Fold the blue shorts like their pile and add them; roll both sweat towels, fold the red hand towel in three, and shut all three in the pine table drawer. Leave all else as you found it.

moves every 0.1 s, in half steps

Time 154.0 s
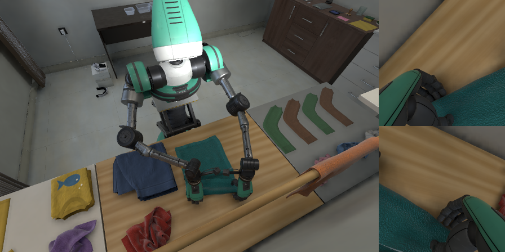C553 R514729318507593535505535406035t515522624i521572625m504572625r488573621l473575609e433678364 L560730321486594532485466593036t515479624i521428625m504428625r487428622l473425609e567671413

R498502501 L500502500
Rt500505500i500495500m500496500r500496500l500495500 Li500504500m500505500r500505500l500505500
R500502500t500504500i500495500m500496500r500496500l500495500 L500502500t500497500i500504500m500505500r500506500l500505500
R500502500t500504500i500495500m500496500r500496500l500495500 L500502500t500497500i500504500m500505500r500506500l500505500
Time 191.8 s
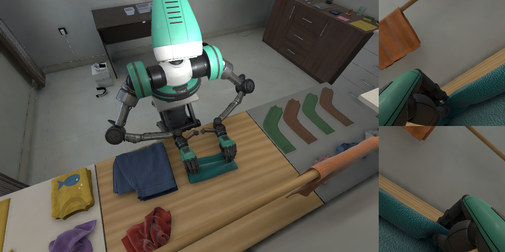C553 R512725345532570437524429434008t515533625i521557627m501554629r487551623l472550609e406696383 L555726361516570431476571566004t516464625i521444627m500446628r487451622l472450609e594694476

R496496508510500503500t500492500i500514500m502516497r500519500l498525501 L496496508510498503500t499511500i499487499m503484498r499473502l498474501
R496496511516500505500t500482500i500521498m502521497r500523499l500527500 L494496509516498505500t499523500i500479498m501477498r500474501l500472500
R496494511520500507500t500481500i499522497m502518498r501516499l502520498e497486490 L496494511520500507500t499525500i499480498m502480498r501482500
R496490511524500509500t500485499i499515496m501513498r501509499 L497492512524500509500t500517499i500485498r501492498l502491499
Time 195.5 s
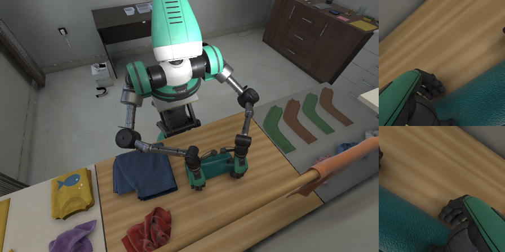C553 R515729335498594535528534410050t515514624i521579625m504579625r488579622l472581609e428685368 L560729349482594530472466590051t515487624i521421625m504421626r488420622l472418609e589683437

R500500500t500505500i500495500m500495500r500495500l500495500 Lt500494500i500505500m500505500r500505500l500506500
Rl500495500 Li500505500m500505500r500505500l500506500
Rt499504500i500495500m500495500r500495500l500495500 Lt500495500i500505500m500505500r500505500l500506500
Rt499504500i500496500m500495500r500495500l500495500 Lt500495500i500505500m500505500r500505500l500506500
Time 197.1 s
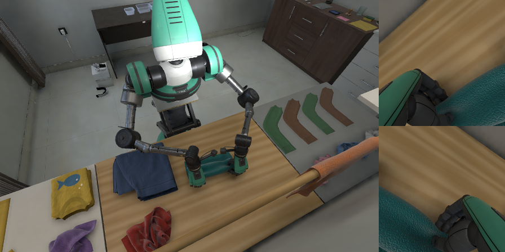C553 R515728335498594535528534410012t515530625i521558626m504556626r488555622l472556609e428685368 L560729349482594530472466590017t515476625i521445626m504444626r488445622l472445609e589683437

R500502500t500508500i500494500m500495500r500495500l500495500 Li500505500m500506499r500505500l500505500
Rt500509499i500494500m500494500r500495500l500495500 Li500506499m500506499r500506500l500505500
Rt500504498i500493499m500494499r500495500l500495500 Li500507498m501507499r500506500
Rt500504498i500492498m500493499r500495500
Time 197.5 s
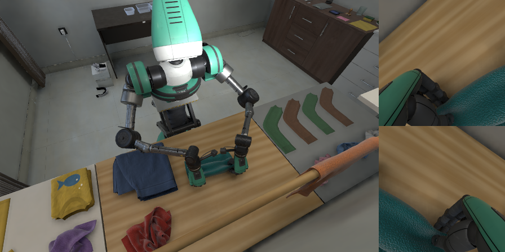C553 R515728335499594535528534410008t515529626i521553626m503551626r488549622l472550609e428685368 L560729349482594530472466590014t515478625i521449625m504449626r487451622l472451609e589683437

Rt501515496m501497498 Lt501480496i499507498m501504498
Rt502530491i499488495m501494496 Lt502466490i498513495m501506496
Rt504542483i498483491m501492494 Lt504457483i498519491m501509494
Rt505543480i498480490m501490494 Lt504460483i498520490m501511494
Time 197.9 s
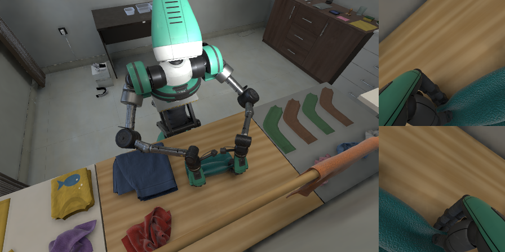C553 R515728335498594535528534410004t515533625i522553626m503552626r487547622l472549609e428685368 L560729349482594530472466590007t515472625i520450625m506449626r487452622l472451609e589683437

Rm501489494 Lt504461483m500512494
hold
Ri499478490 L500504500t504461483i498521490
R500504500 Lm499513494
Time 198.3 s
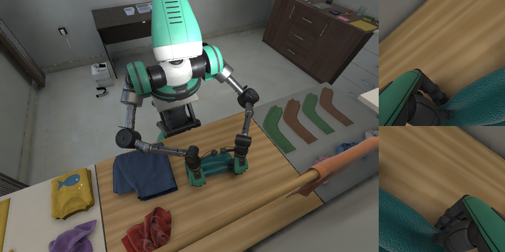C553 R515728335498594535528534410004t515534625i521554626m503552626r487548622l472549609e428685368 L560729349482594530472466590007t516472625i521451625m506449626r487451623l472451609e589683437

Lt504460483
L500504503
R499504498m502488494 Lm499514493
L500506500t504459482
L500506500
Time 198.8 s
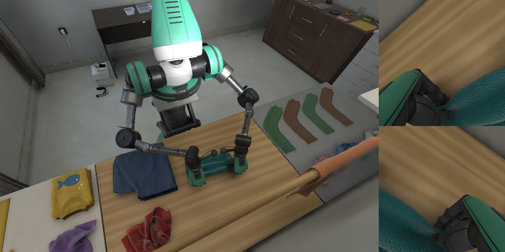C553 R515729335498594535528534410004t515534625i522554626m502552626r487548622l472549609e428685368 L559729349482594530472466590007t516472625i521451625m504449627r487451623l472451609e589683437

R500506500
Lt504458482
L500506503
hold
R499506498
L500506500
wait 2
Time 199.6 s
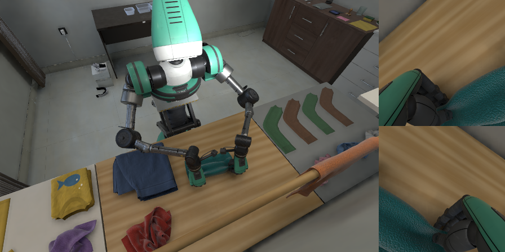C553 R515729335499594535528534410004t515534625i522554626m502552626r487548622l472549609e428685368 L560729349482594530472466590006t515472625i521451625m502450627r487451623l472451609e589683437

hold
R498500504494500499500 L498500504496498498500
R498492507488498497500 L499492508489498496500
R496482511480496493500 L497482512480498493500
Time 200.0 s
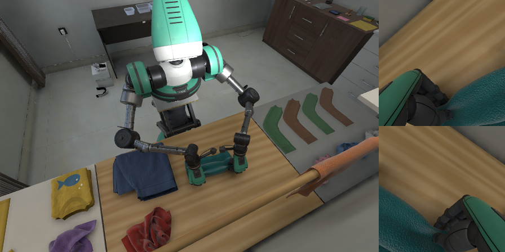C553 R515728336500595530529529409004t515534625i522554626m502552626r487548623l472549609e427685369 L559728350483595525471471591006t515471625i521450625m502449627r487451623l472451609e590683439

R496474515473496490500i497477490e464494502 L497474517473496490500e528496541
R494472519471496491500 L495472521471494491500
R494474522473496490500 L494474522471496491500i497522489
R494478522473496490500 L493478520471496491500
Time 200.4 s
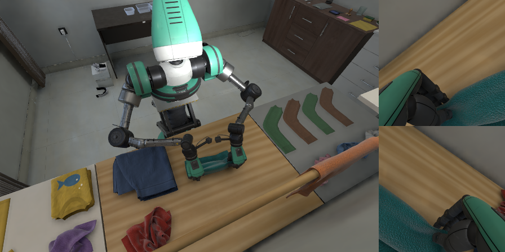C553 R514722339506599509533507406004t515534625i522554627m502552626r487548623l472549609e419685370 L559723353490599504467493594006t516470625i521450626m502449627r487451623l472451609e595683448

R494482522472496489500 L493482520472496489500
R492484523472498489500t504540481i497476489 L492486523472498489500
R492486526473500490500 L492486526473500490500
R491488529471500491500 L491488529471500491500
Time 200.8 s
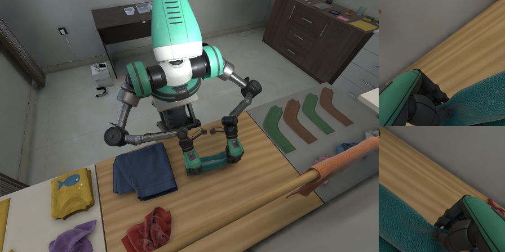C553 R513719343513598489534485407003t515536625i521556627m501553627r487548623l472549609e413686372 L557719357497598483466515593006t516469625i522449626m501448628r487451623l472451609e598684457

R490490530470500490500m504487493 L493490530470500490500
R488494531472500489500 L491494532472500489500
R488496534472500489500e479508515 L489496533472500489500
R487502537473500490500m498485492 L487502537473500490500
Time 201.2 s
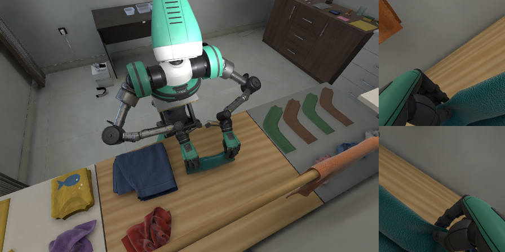C553 R511717349521592468532462413003t517537625i521557627m509554628r487548623l472549609e408688376 L555718363505593462468537587006t516469625i522449626m501448628r487451623l472451609e600685468

R487508539473500490500 L487508539473500490500
R486514542474502489500t503537481 L486514542473498490500e499504546
R485516543474502489500 L486518542473500490500
R486518542476500491500 L486520542476500491500
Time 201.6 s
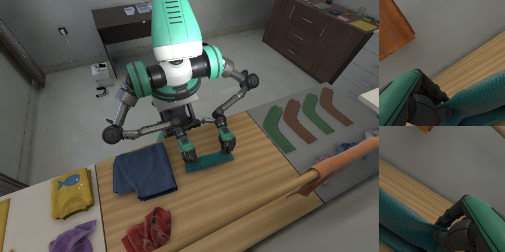C553 R508720358527583451528445422003t517538625i521557627m506555628r487548623l472549609e404692381 L553721371511583445471555578005t516468625i522448626m501447628r487451623l472451609e600686478

R487520539480500493500 L485520541480500493500
R489518536484500495500 L489518536482500493500
R491518529486500495500 L491518529486500495500
R494516522490500497500e500508507 L494516522491500494500
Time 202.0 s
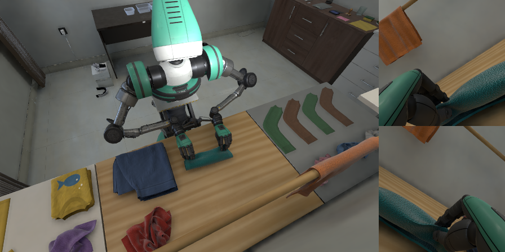C553 R506724364531576442526435429003t517538625i521557627m506555628r487548623l472549609e403696385 L550724378514576436474565571005t516468625i522448626m501447628r487451623l472451609e598687484

R496512515493500498500 L496512515493500498500
R498506507
hold
hold
hold
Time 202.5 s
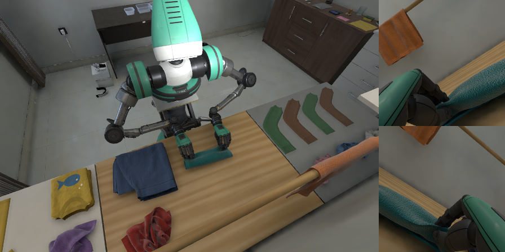C553 R506725366531574441526433430003t517538625i521557628m506555628r487548623l472549609e403697386 L550725379514574435474567570005t516468625i522448626m501447628r487451623l472451609e598688486

B497499500
B487497500
R498498501 B472493500
B457490500
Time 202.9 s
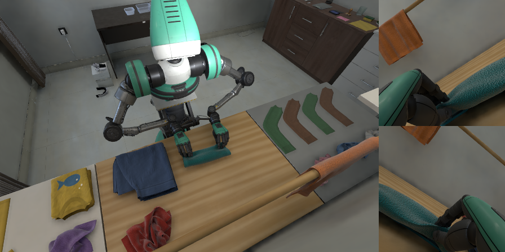C553 R503726369531575441526434430003t517538625i521557628m506555628r487549623l472549609e399697390 L548726383514575435474566570005t516468625i522448626m501447628r487451623l472451609e594688490

B448488500
B445487501
B447487501
B455489500
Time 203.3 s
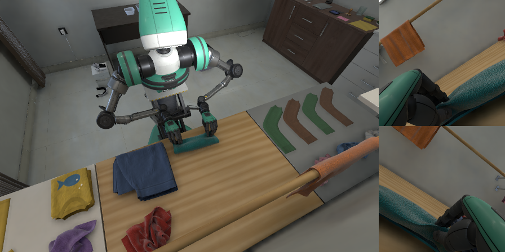C553 R489724389532574441526433430003t517538625i521557628m506555628r487549623l472549609e386697409 L533725403515574434474567570005t516468625i522448626m501447628r487451623l472451609e580688509

L500502497 B467493500
B483496500
hold
hold
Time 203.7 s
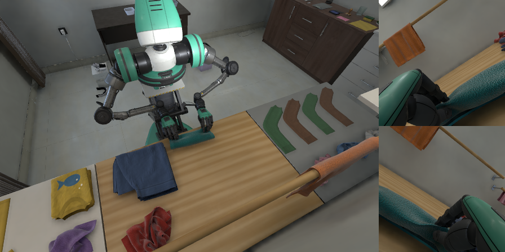C553 R483724397532574440526433430003t517538625i521557628m506555628r487549623l472549609e380697416 L527725411515574434474567570005t516468625i522448626m501447628r487451623l472451609e575688517

hold
hold
hold
hold
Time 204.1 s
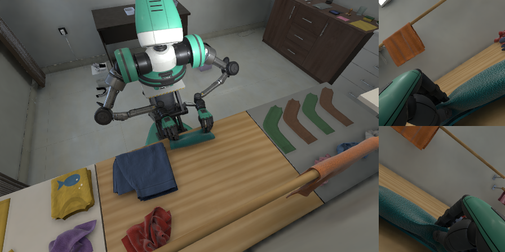C553 R483725396531574441526433430003t517538625i521557628m506555628r487549623l472549609e380697416 L527725410514574435474567570005t516468625i522448626m501447628r487451623l472451609e575688516

hold
hold
hold
hold
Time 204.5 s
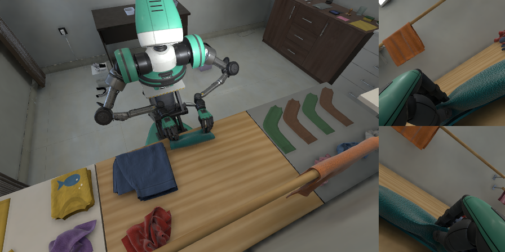C553 R483725396531574441526433430003t517538625i521557628m506555628r487549623l472549609e380697416 L527725410514574435474567570005t516468625i522448626m501447628r487451623l472451609e575688516

R502500496 L502500496
R504500489t502529486i499480492m498489493r500502499l499503501 L504500489t503468486i497517492m503511493r500498500l499497501
R503500490503500500500t500507496i500497498m498503497r499513500l498513501 L503500490503500500500t500488496i499499499m502496497r499486501l498486502
R500498497507500502500t498487499i499512498m498516497r499521500l499521501 L500498497507500502500t499508499i499481500m502485498r500479500l499479501
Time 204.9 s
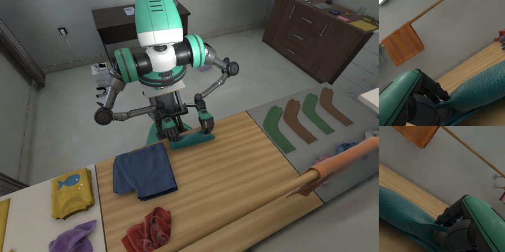C553 R484725395531575442526434429006t517538624i522559628m504559627r487556623l471556610e381696416 L528725409514575436474565571008t518467624i524445627m502443627r487444623l471443611e575688516

R500496503512500506500t498480500i498516498m500515498r500522499l501521500 L500496503511500504500t497513500i496480499m501481498r500479499l501479499
R498496507518500507500t498478500i499518498m500515498r501514499 L499496506516500505500t497517500i497481498m502483498r501486499
R498494507520500507500t499488501i500510499m500508500r501508499l502507499 L498494507519500506500t498511500i498489499r501492499l501492499
R496492505520500507500t500497500i500502499m500503500r501503500l501505499 L498492507520500507500t500503500i500497500m501496500l501495500
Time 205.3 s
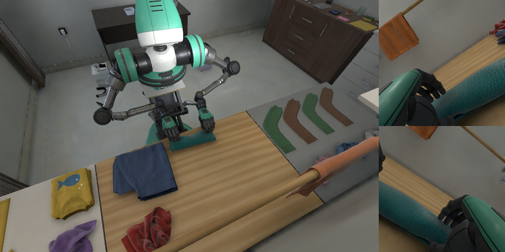C553 R483724396527583452529445422043t515517624i521576625m504575625r487574622l472574610e380696415 L527725410511583445471555578043t514482624i520424625m504425625r488426622l472425609e576686515

R498488504523500508500i500498500 L498488504524500509500m500500501
R498484501524500509500t500502500 L498482501524500509500m500501500
R502474499522500509500 L500474497520500507500t500499500m500501500
R502468496516500505500e511486482 L501468494516500508500
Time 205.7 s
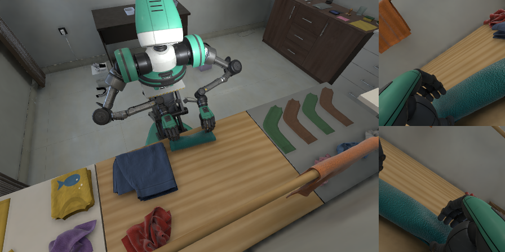C553 R483720397522591466532461414040t515519624i521574625m504575625r488575622l473577609e381694413 L527721411506591459468540586041t515481624i521425625m504425625r488425622l473423610e578684512

R503470490509502496500 L504470492507498510500
R502474486506506488500 L506474488498496514500
R505472479506508478500 L510472483493494520500
R504466472509510471500 L512466476489494528500
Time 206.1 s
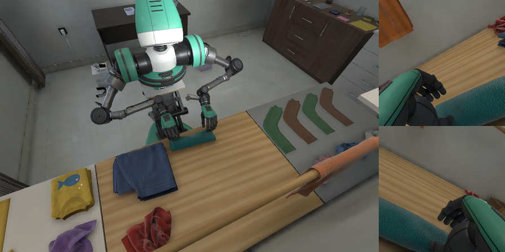C553 R484714394531590470524462410040t515519624i521574625m504575625r488575622l473577609e381692411 L528715408495591458461537584041t515481624i521426625m504425625r488425622l473423610e579681511

R506464468509512468500 L514464472488492531500
R505464466511512467500 L515464469489492533500
R507466465511512467500 L513464468489492533500e506486498
R506466464508512467500e486486501 L513464468488492531500e505488496
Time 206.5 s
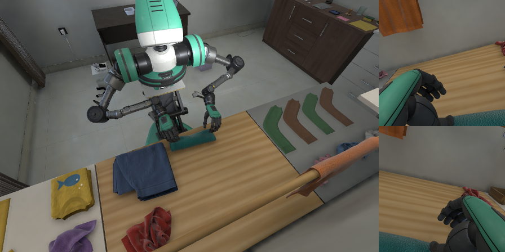C553 R486706386549583473507466406040t515519624i521574625m504575625r488575622l473577609e377690412 L530707401477584450448533579041t515481624i521426625m504425625r488425622l473423610e581678512

R506466464508512467500 L514466465488490531500
R507466462509512468500 L514466465488490531500
R506470461511510467500 L513468463488492531500
R506470461511510467500 L514468462488492531500
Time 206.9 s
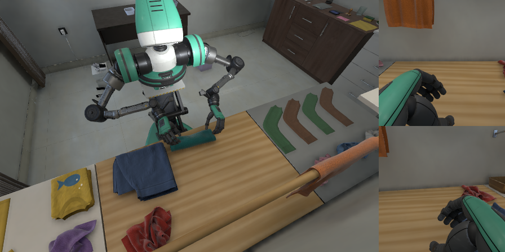C553 R488699378566571474491472404040t515519624i521574625m504575625r488575622l473577609e375688413 L533700392463572441436526572041t515481624i521426625m504425625r488425622l473423610e581678511

R504470458509512468500 L513470461488492531500
R504470458509512468500 L512470459489492533500
R501472454509512468500 L511472457489490533500
R500474453510512466500e498502501 L508472454488490531500e490524473
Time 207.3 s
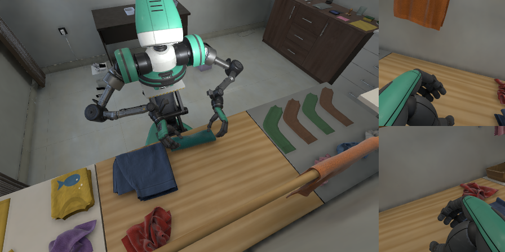C553 R489692369578556472478483404040t515519624i521574625m504575625r488575622l473577609e374689414 L535693383452557434426515566041t515481624i521426625m504425625r488425622l473423610e579682507

R499474451510512466500e500502500 L507472452488490531500e487524469
R496474448509512468500 L509472451488492531500
R496474448509512468500 L508472450488492531500
R495476446509512468500 L506474448488490531500
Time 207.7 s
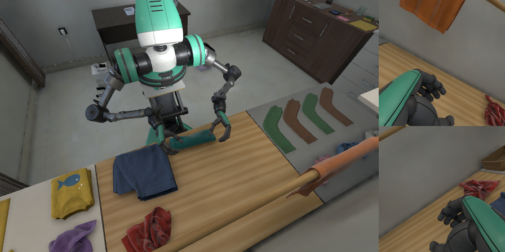C553 R489687358587538468467496406040t515519624i521574625m504575625r488575622l473577609e375690414 L536687372445539426421502561041t515481624i521426625m504425625r488425622l473423610e576687500

R494476445511512467500 L507474445488490531500
R495476442509512468500 L507476445488490531500
R495480446509512471500e516510498 L505480449489492528500
R496482454507510475500 L504482455491494524500
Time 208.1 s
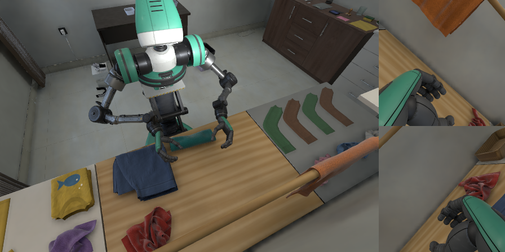C553 R488681346591520463460510409040t515519624i521574625m504575625r488575622l473577609e378693414 L537681360443520421418489556041t515481624i521426625m504425625r488425622l473423610e569694491

R494486465506506481500 L502484466493494518500
R497492475505504486500 L502490479495496514500
L502494489
hold
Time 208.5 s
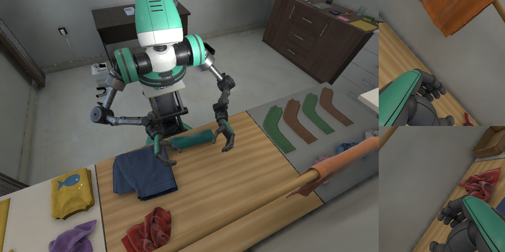C553 R487679341591513461459516410040t515519624i521574625m504575625r488575622l473577609e380694414 L538679356443513419418484555041t515481624i521426625m504425625r488425622l473423610e566697486

R500498500 L500500500500498500500
Le503498500
hold
hold
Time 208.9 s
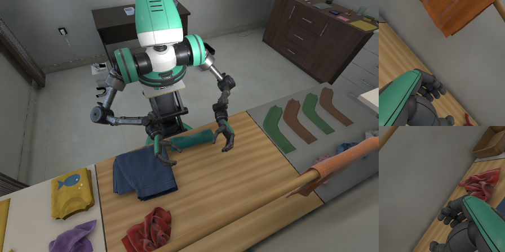C553 R487679341591514461459516410040t515519624i521574625m504575625r488575622l473577609e380694414 L537679356444513418418484554041t515481624i521426625m504425625r488425622l473423610e566697486

hold
hold
R500498503 L501498502
L501496502
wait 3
